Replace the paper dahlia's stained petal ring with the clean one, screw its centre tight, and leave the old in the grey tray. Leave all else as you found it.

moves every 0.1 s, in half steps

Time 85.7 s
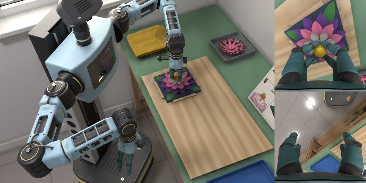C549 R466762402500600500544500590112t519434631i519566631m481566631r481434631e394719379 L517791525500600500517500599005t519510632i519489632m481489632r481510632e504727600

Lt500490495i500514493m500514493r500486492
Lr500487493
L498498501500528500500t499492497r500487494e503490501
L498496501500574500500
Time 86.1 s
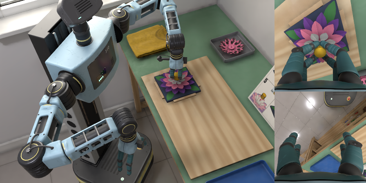C549 R466762402500600500544500590112t519434631i519566631m481566631r481434631e394719379 L517791525500600500520500598000t519506630i519491630m481492630r481508630e504727600

L498496501500618500500
L498496501500642500500t499493497i500513494m500512495r500487494
L498498501500652500500t499492496i500515493m500514494r500485493
L498498501500654500500t499491495i500517491m500515492r500483491
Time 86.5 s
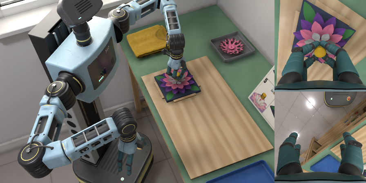C549 R466762402500600500544500590112t519434631i519566631m481566631r481434631e394719379 L517791525500600500580500560000t519506630i519491630m481492630r481507630e504727600

L498498501500656500500t499490495i500518491m500516492
L498498501500656500500r500483491
L498498501500656500500e502496499
L498498501500654500500
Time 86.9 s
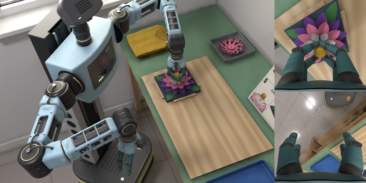C549 R466762402500600500544500590112t519434631i519566631m481566631r481434631e394719379 L517791525500600500597500475000t520505630i519492630m481493630r481507630e504727600

L498496501500654500500
L496496502500654500500
L496498502498656501500
L498498501498656501500e501492502
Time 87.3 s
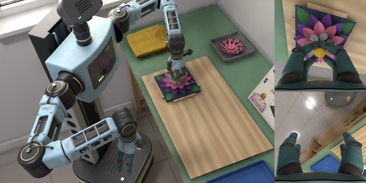C549 R466762402500600500544500590112t519434631i519566631m481566631r481434631e394719379 L517791525500600500542500409000t520505630i519492630m481493630r481507630e504727600

L498498501500656500500
L498496501499654498500
L498498501500654500500
L498498501500654500500
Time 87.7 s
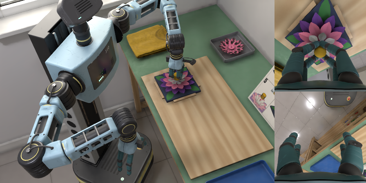C549 R466762402500600500544500590112t519434631i519566631m481566631r481434631e394719379 L517791525500600500455500411000t520505630i519492630m481493630r481507630e504726600

L498498501500654500500
L498496501500656500500
L498496501500656500500
L498498501500656500500e502494499
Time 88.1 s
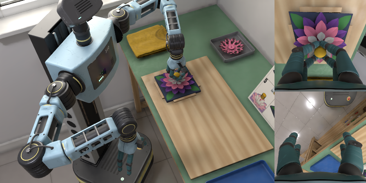C549 R466762402500600500544500590112t519434631i519566631m481566631r481434631e394719379 L517791525500600500402500479000t520505629i519492630m481493630r481507630e504726600

L498498501500654500500
L498498501500654500500
L498498501500654500500
L498498501500656500500
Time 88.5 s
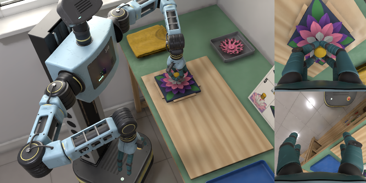C549 R466762402500600500544500590112t519434631i519566631m481566631r481434631e394719379 L517791525500600500422500563000t520505629i519492630m481493630r481507630e504726600

L498496501500628500500
L498496501500582500500
hold
Lt499492497i500515493m500513494r500485493
